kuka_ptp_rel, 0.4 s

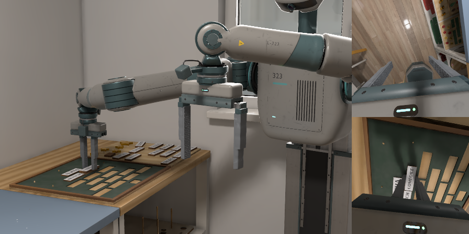R joints 84 21 101 98 -83 -82 45, 320 -730 30, 0 0 -100, -25 97 0, 29. L joints 103 18 -90 70 100 -98 53, 709 92 272, 0 0 -100, 0 -100 0, 128. Torso joints 674. Camera 1659 752 572, -77 -61 -18, -62 78 0

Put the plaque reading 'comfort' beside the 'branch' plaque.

R: PTP_REL {A1 -0.53, A2 0.13, A3 0.59, A4 -0.42, A5 0.48, A6 0.35, A7 0.14}
R: GRIP(22.3)
